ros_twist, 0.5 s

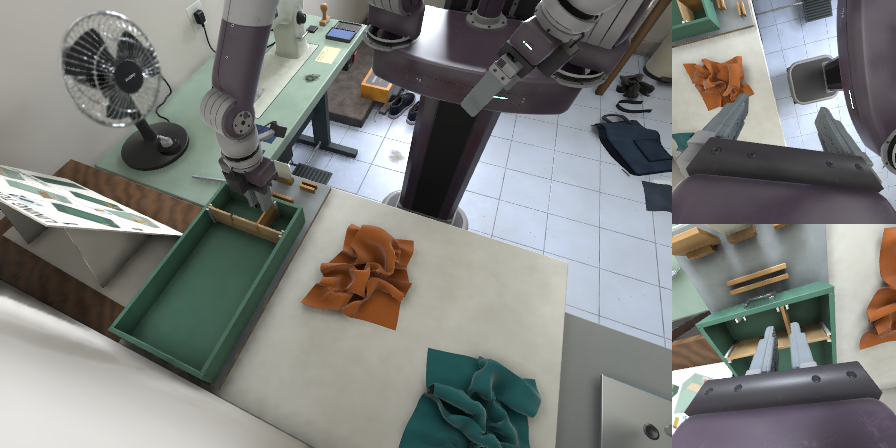R 500 -317 104, 1 0 -100, 9 100 0, 21. L 296 46 321, -8 -34 -94, -92 39 -7, 94. Base. Camera 814 15 657, -49 -25 -84, -39 92 -4

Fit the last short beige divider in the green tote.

right_twist: {linear: {x: -0.112, y: -0.088, z: 0.006}, angular: {x: 0.00, y: 0.00, z: -1.29}}
right_gripper: {position: 0.021}
left_twist: {linear: {x: 0.000, y: 0.000, z: 0.000}, angular: {x: 0.00, y: 0.00, z: 0.00}}
left_gripper: {position: 0.094}
cmd_vel: {linear: {x: 0.000, y: 0.000}, angular: {z: 0.000}}
